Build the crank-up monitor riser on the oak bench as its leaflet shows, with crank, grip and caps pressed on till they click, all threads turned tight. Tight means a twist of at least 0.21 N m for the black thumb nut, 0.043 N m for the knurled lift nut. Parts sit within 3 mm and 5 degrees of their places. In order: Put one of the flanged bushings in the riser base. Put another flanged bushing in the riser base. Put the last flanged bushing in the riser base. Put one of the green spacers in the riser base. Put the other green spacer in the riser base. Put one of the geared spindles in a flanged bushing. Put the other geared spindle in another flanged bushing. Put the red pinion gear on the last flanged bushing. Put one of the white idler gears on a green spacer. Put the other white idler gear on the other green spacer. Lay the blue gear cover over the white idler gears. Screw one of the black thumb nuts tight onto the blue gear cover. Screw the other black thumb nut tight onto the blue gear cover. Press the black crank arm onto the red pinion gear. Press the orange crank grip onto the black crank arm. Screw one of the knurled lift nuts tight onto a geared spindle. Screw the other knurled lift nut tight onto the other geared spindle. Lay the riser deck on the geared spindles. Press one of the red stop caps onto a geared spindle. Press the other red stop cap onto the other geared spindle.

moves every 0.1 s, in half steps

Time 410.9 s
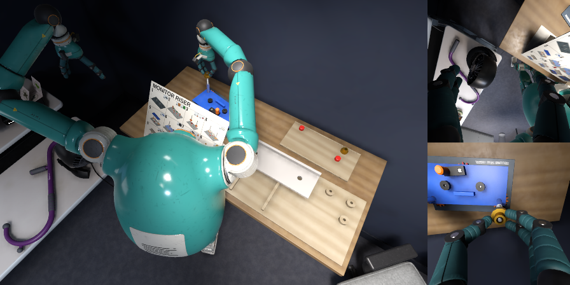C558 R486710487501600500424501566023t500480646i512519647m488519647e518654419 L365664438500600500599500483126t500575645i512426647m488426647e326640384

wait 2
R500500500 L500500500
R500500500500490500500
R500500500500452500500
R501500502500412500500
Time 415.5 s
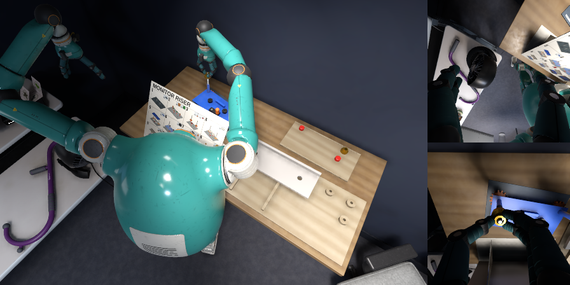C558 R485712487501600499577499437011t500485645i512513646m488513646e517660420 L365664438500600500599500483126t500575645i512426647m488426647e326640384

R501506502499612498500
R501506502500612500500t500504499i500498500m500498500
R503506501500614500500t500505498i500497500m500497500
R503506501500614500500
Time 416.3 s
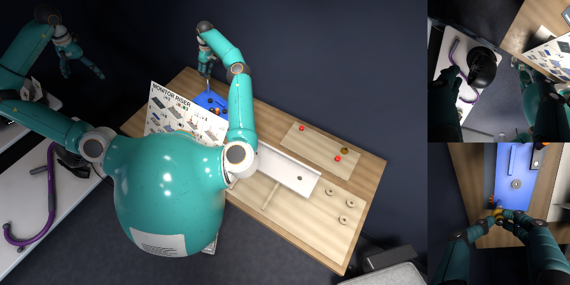C558 R486713487501600499431501428011t500485645i512513646m488513646e517658420 L365664438500600500599500483126t500575645i512426647m488426647e326640384

R502508499499614498500t500501500
R502508499499614498500
R502506499499614498500t500503499m500500501
R502506499500614500500t500505498i500499500m500498500
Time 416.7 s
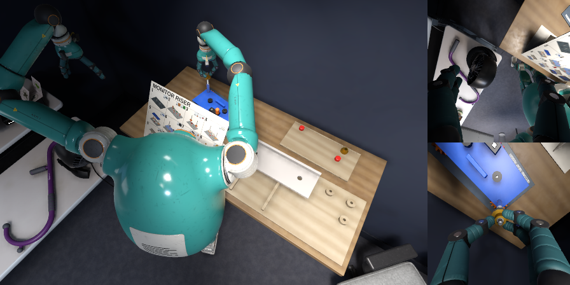C558 R486713487502600499400502502011t500485645i512514646m488514645e517657420 L365664438500600500599500483126t500575645i512426647m488426647e326640384

R500506500500614500500
R499506498499608498500t500504499i500498500
R499506498499568498500t500503499
hold
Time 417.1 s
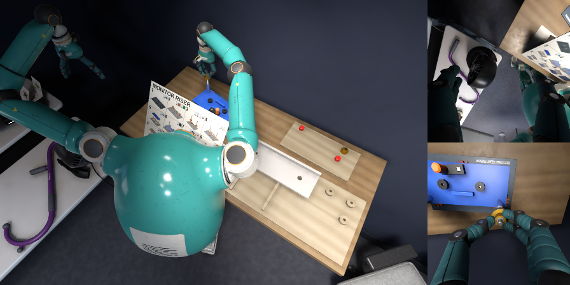C558 R486713487502600499425502566011t500486645i512514646m488514646e517656420 L365664438500600500599500483126t500575645i512426647m488426647e326640384

R503506501500506500500i500499500m500499500
Rt500502499i500500501
Rm500500501
Rt500501499
R500502500499500498500t500501500i500501500m500501500
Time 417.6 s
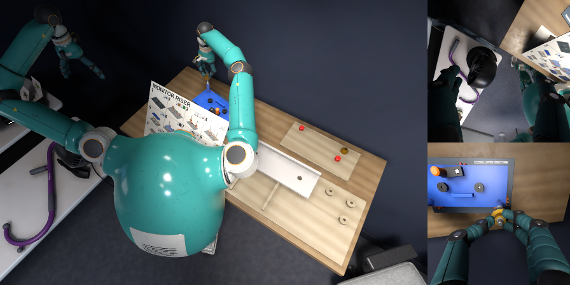C558 R486713487501600500426501567011t500485645i512513646m488513646e518656420 L365664438500600500599500483126t500575645i512426647m488426647e326640384

R501500502499490498500t500499500
R501498502500452500500t500498500i500503500m500503500
R501496502500414500500t500497500i500504500m500504500
R503498501500392500500t500497500
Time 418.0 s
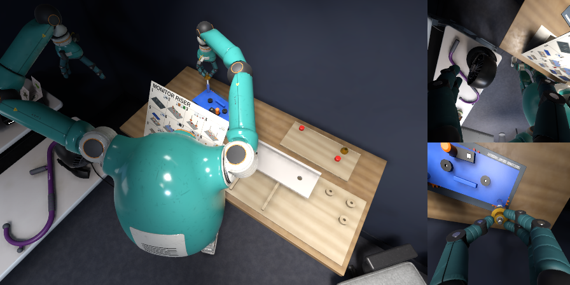C558 R486713487502600500405502530017t500483645i512517646m488517646e517656420 L365664438500600500599500483126t500575645i512426647m488426647e326640384

R500500500500388500500
R501500502500388500500t500497500i500502500m500502500
R499500503498388501500
R499502503498390501500
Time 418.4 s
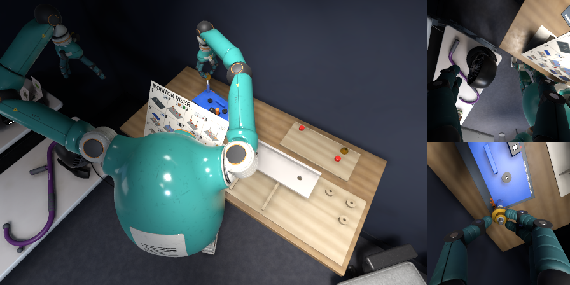C558 R486713487502600499414501450022t500480645i512519646m488519646e517658420 L365664438500600500599500483126t500575645i512426647m488426647e326640384

R498502501500388500500i500501500
R498500501501386502500m500501501
R500500500500388500500
R498502501500388500500
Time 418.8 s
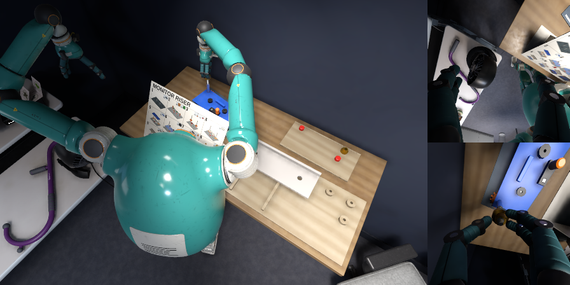C558 R486713487502600499479500402023t500480645i512519646m488520647e517659420 L365664438500600500599500483126t500575645i512426647m488426647e326640384

R497502499500388500500
R497500499500390500500
R497500499501388502500
R498500501501388502500
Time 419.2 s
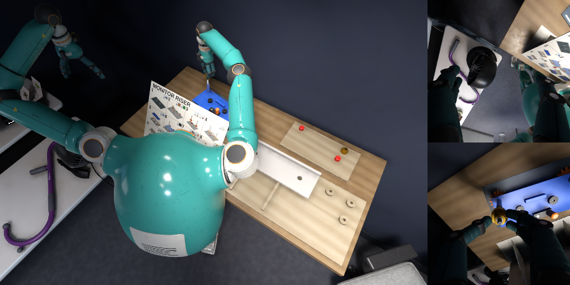C558 R485713487501600500558499419023t500480645i512519646m488520647e517660420 L365664438500600500599500483126t500575645i512426647m488426647e326640384

R500500500500388500500
R499500498500388500500
R499502498500388500500
R502502499500388500500
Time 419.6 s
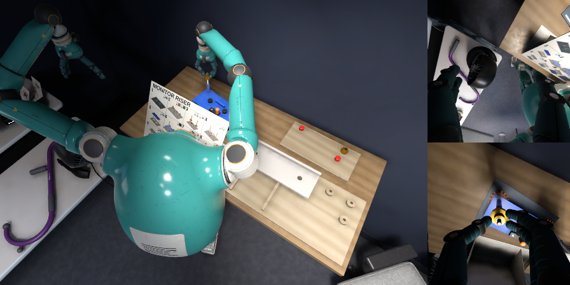C558 R485713487502600500597498478023t500480645i512519646m488520647e518660420 L365664438500600500599500483126t500575645i512426647m488426647e326640384

R501500497500388500500
R499500498500388500500
R500500500500390500500
R502500499498388501500
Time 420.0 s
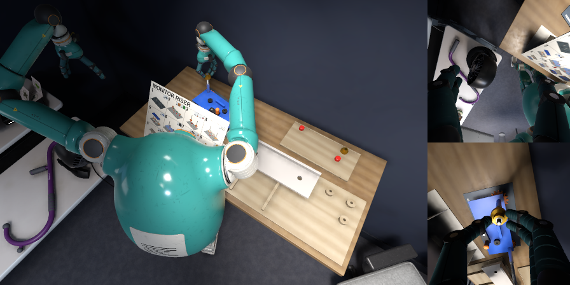C558 R485713487502600500576499565023t500480645i512519646m488520647e518661420 L365664438500600500599500483126t500575645i512426647m488426647e326640384

R502500499498388501500
R502500499500386500500
R502500499500394500500t500503501i500497501m500495500
R502502499500436500500t500504501i500496501
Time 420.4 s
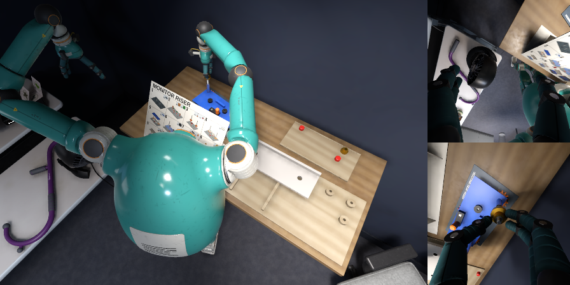C558 R486713487502600499509501600021t500481645i512519647m488518647e518661420 L365664438500600500599500483126t500575645i512426647m488426647e326640384

R500504500500478500500t500504500i500496500
R500506500t500507497i500494498m500493498
R500506500500510500500t500501500i500498500m500499500
R500506500500548500500
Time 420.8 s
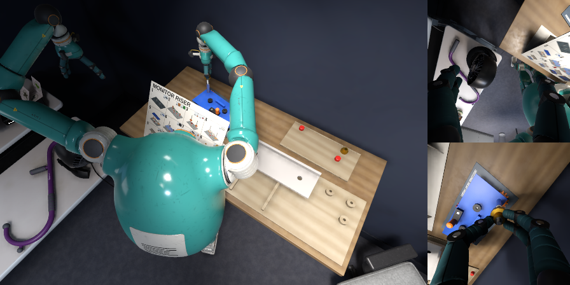C558 R486713487502600500513500599014t500484645i512515646m488515647e519662420 L365664438500600500599500483126t500575645i512426647m488426647e326640384

R498506501500588500500
R498506501500608500500
R498506501500614500500i500501501
R500506500498614501500m500499499
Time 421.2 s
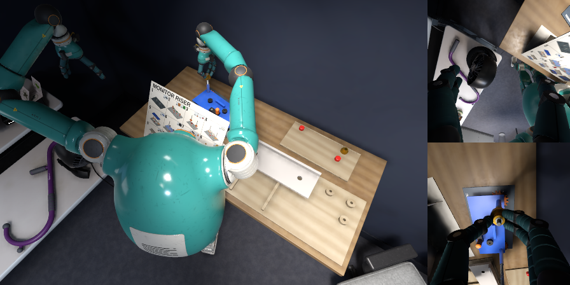C558 R485714487502600500579499562015t500483646i512514646m488516647e519662420 L365664438500600500599500483126t500575645i512426647m488426647e326640384

R500506500498614501500t500502499i500502501
R501506502499612498500
R499506503499614498500
R498506501500614500500t500502499i500503501
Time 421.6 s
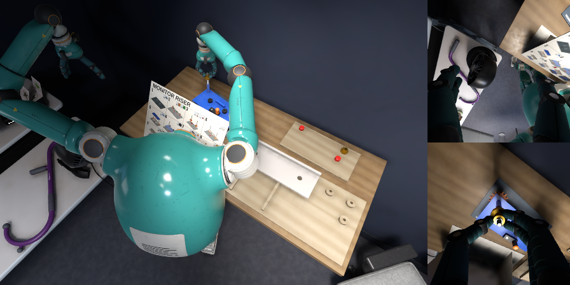C558 R485714487502600500599498484015t500483646i512514646m488516647e518661420 L365664438500600500599500483126t500575645i512426647m488426647e326640384

R500506500500614500500e497494499
R501506502500614500500t500502499m500498499
R499506503500614500500t500502500i500503502
R501506502500612500500t500502500
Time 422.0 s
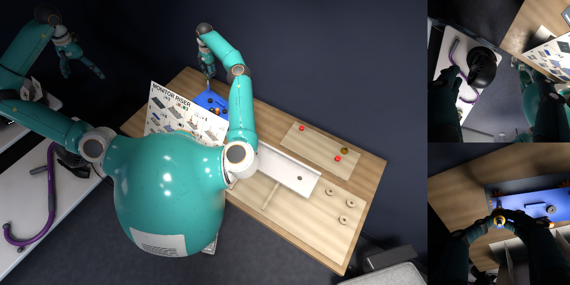C558 R485715487502600500554499416015t500484646i512515646m488516647e517660420 L365664438500600500599500483126t500575645i512426647m488426647e326640384

R503506501500612500500m500497500
R503508501500612500500m500496499
R501508502500614500500t500502499
R500508500500612500500
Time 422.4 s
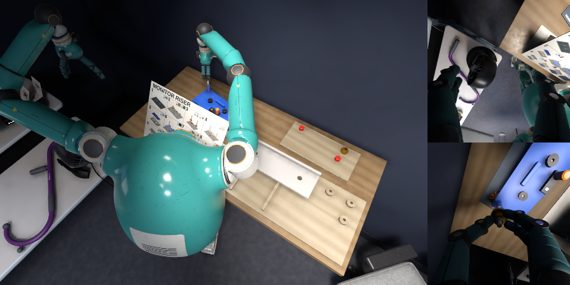C558 R486715487502600500486500401015t500484646i512515646m488516647e517660420 L365664438500600500599500483126t500575645i512426647m488426647e326640384

R502508499500614500500m500495499
R503508501500612500500i500503502
R503508501500612500500
R502508499500612500500
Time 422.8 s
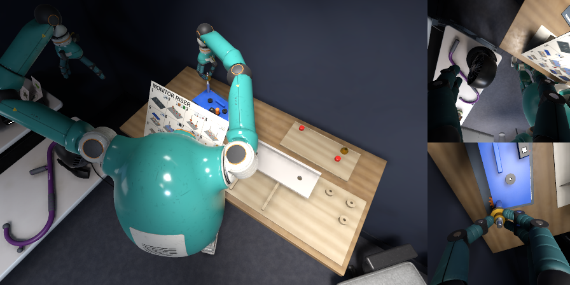C558 R486715487501600499412501452015t500484646i512514646m488516647e517659420 L365664438500600500599500483126t500575645i512426647m488426647e326640384

R502508499499614498500i500504502m500495498
R502508499499614498500
R502508499501614497500t500503499m500494498
R502508499501612497500
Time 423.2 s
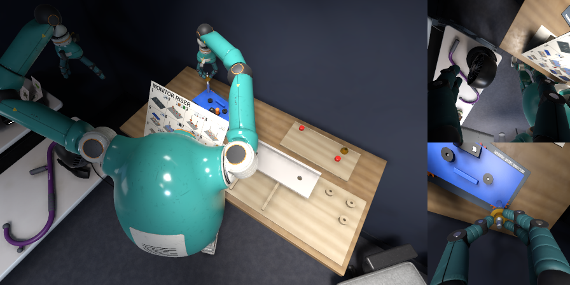C558 R486716487502600500406502534015t500484646i512514646m488516647e518658420 L365664438500600500599500483126t500575645i512426647m488426647e326640384

R502508499499604498500
R502508499500566500500
Ri500505502
Rm500494497
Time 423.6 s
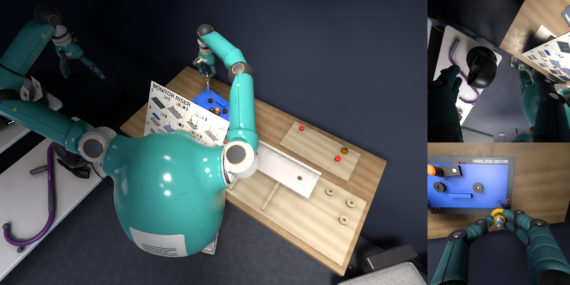C558 R486716487501600500426501567014t500484646i512514646m488516647e518658420 L365664438500600500599500483126t500575645i512426647m488426647e326640384

R502506499
Rt500499499i500509502m500498497
R502502499t500497499i500511502m500499498
R502498499499492498500t500496499i500512501m500500498
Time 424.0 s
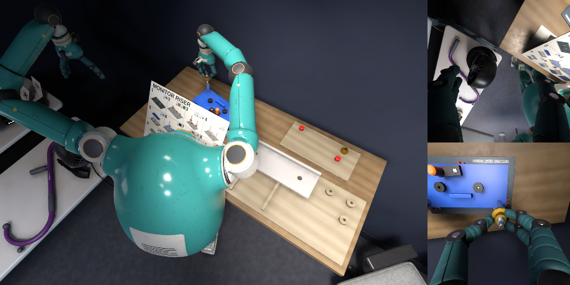C558 R486716487501600500425501567018t500482645i512519647m488515645e518658420 L365664438500600500599500483126t500575645i512426647m488426647e326640384

R500498500499452498500t500496500i500510501m500503500
R501496502500412500500t500497501i500506501m500503501
R501498502500394500500i500497500m500504502
R501500502500388500500i500494499
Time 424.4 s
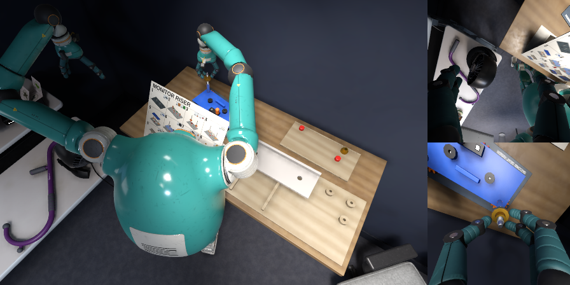C558 R486715487502600500400502509026t500479645i512525648m488519646e518658420 L365664438500600500599500483126t500575645i512426647m488426647e326640384

R499500503500388500500
R501500502500388500500
R500500500500388500500
R498502501500388500500
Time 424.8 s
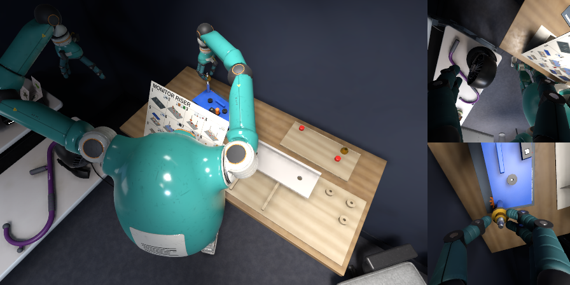C558 R486715487502600500419501441025t500478646i512521647m488520647e518659420 L365664438500600500599500483126t500575645i512426647m488426647e326640384

R498502501500388500500
R498502501500388500500
R498500501500388500500
R498500501500388500500
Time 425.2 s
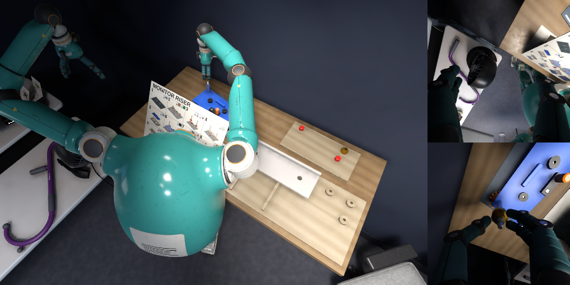C558 R486715487502600500500500400025t500478646i512521647m488520647e517660420 L365664438500600500599500483126t500575645i512426647m488426647e326640384

R498500501500388500500
R499502498500390500500
R499502498498390501500
R499500498500388500500
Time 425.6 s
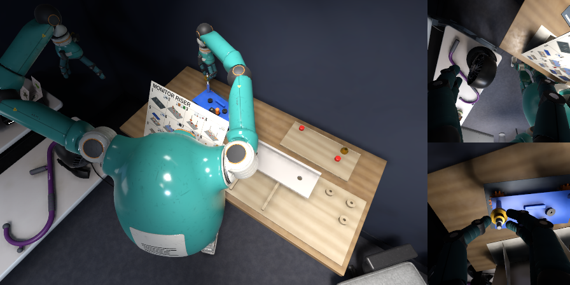C558 R486715487502600499574498432025t500478646i512521647m488520647e517661420 L365664438500600500599500483126t500575645i512426647m488426647e326640384

R497500499500388500500
R500500500500388500500
R499502498498388501500
R499500498501388502500
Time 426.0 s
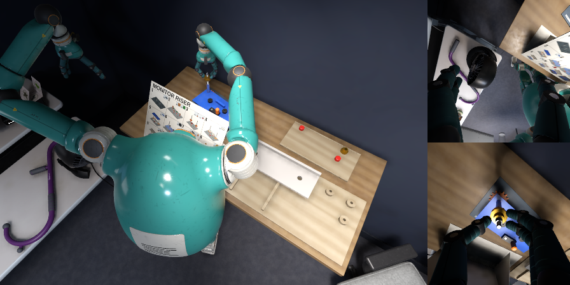C558 R485715487502600499600498509025t500478646i512521647m488520647e517662420 L365664438500600500599500483126t500575645i512426647m488426647e326640384

R500500500501388502500
R502500499500390500500
R501502497500390500500
R501500497500388500500
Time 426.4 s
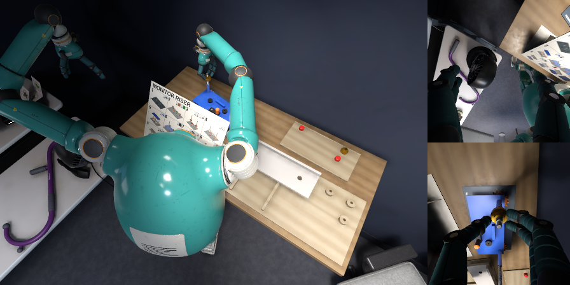C558 R485715487502600500561499579025t500478646i512521647m488520647e519662420 L365664438500600500599500483126t500575645i512426647m488426647e326640384

R502500499500386500500
R503500501500396500500t500504500i500495500m500496500
R503502501500436500500t500505499i500496499m500496499
R500504500t500517493i500487495m500487495
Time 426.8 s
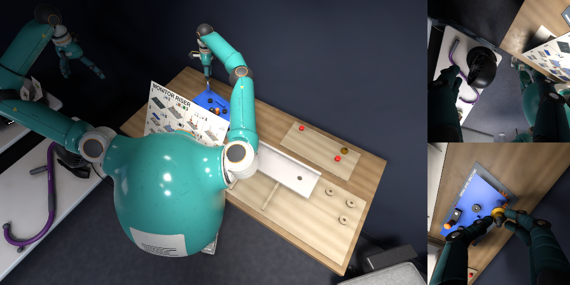C558 R486715487502600500506500600017t500482645i512517646m488517646e519663420 L365664438500600500599500483126t500575645i512426647m488426647e326640384

R500504500t500504499i500496499m500497499
R500506500500510500500t500512495i500489497m500491497
R500504500500548500500t500516493i500485495m500489497
R500506500498588501500
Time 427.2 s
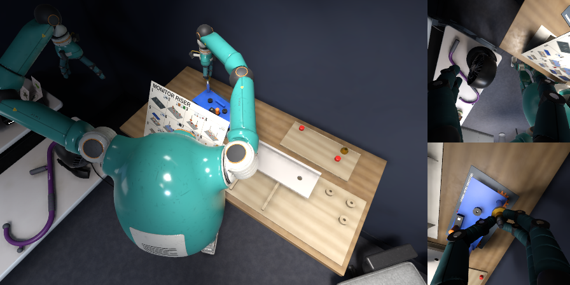C558 R486716487501600500529500596008t500487643i512515646m488509644e519663420 L365664438500600500599500483126t500575645i512426647m488426647e326640384

R498506501498608501500t500514494m500493498
R498506501499612498500t500511495i500488496m500497499
R498506501499614498500t500509497i500490497m500499500
R499506503500614500500t500507498i500492498m500501501
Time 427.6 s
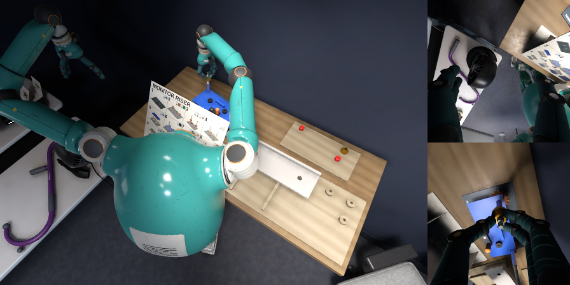C558 R485716487501600499590499544008t500487644i512515646m488509645e518663420 L365664438500600500599500483126t500575645i512426647m488426647e326640384

R499506503500612500500t500506498i500493498
R501506502499612498500t500504498i500494498m500502500
R501506502499612498500t500503499i500495498m500502500
R501506502500614500500t500501500i500496499m500503501e497492499
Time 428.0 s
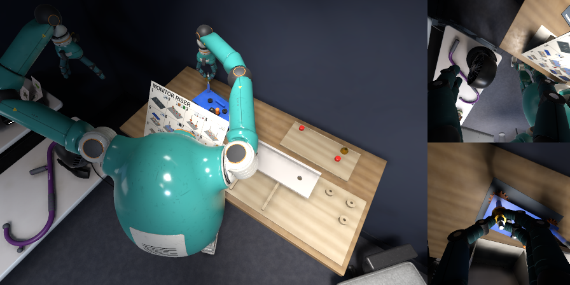C558 R485717487502600499593498464010t500486644i512515646m488511645e518663420 L365664438500600500599500483126t500575645i512426647m488426647e326640384

R501506502500612500500t500502500i500494499m500502501
R501506502500612500500t500504499i500493498m500499500
R500506500500610500500i500494498
R501506502500612500500i500497499
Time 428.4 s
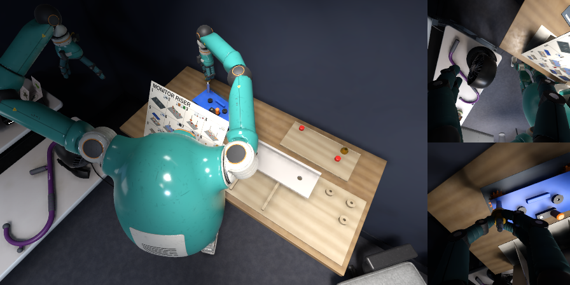C558 R486717487501600500536499407010t500485645i512512645m488513645e517661420 L365664438500600500599500483126t500575645i512426647m488426647e326640384

R503506501500612500500t500504499i500499500m500499500
R503506501499612498500t500503499
R503506501499612498500t500502499i500500501
R502506499499612498500m500500501
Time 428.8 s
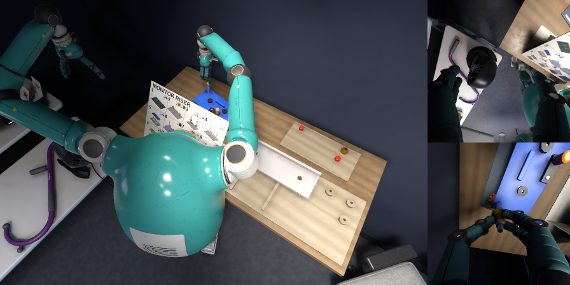C558 R486718487502600499456500410011t500485645i512513646m488513646e517661420 L365664438500600500599500483126t500575645i512426647m488426647e326640384

R502506499500612500500t500501500i500501501
R502506499500612500500
R502506499499612498500t500501500m500501500
R502506499499610498500
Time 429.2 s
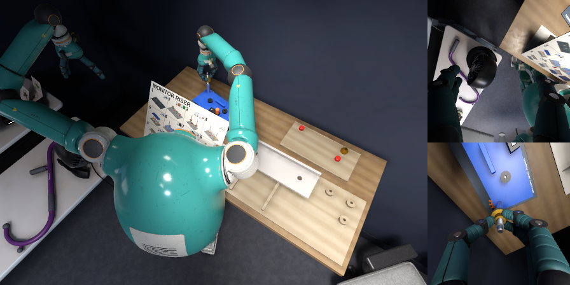C558 R486718487501600499404501473011t500485645i512513646m488514646e518660420 L365664438500600500599500483126t500575645i512426647m488426647e326640384

R500506500499610498500
R502506499500612500500t500500499i500502501
R499508498502612499500m500500501
R499506498499604498500
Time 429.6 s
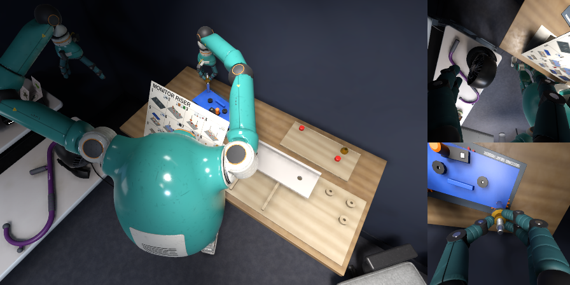C558 R486718487501600500414501551012t500484645i512513646m488514646e518659420 L365664438500600500599500483126t500575645i512426647m488426647e326640384

R500506500499566498500t500502499i500501500m500499500
Rt500505499i500498499m500497499
R503506501500504500500
Rt500506498i500497499m500496499
